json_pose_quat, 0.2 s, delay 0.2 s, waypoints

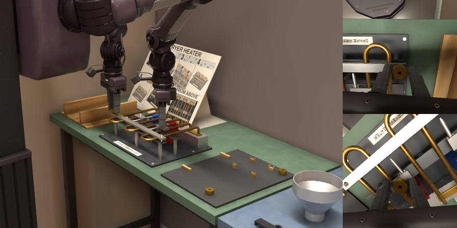R 428 -99 101, 0 0 -100, 69 73 0, 33. L 404 116 103, 0 0 -100, 25 97 0, 33. Base. Camera -755 -1248 702, 69 65 -33, 68 -73 0
{"right": {"position": [0.428, -0.099, 0.101], "rotation": [0.001, -0.370, -0.929, -0.001], "gripper": 0.033}, "left": {"position": [0.404, 0.116, 0.103], "rotation": [0.002, -0.126, -0.992, 0.000], "gripper": 0.033}, "base": [0.000, 0.000, 0.000]}

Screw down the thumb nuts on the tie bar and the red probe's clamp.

{"right": {"position": [0.427, -0.099, 0.102], "rotation": [0.002, -0.284, -0.959, 0.000]}, "left": {"position": [0.405, 0.115, 0.104], "rotation": [0.002, -0.056, -0.998, 0.000]}}
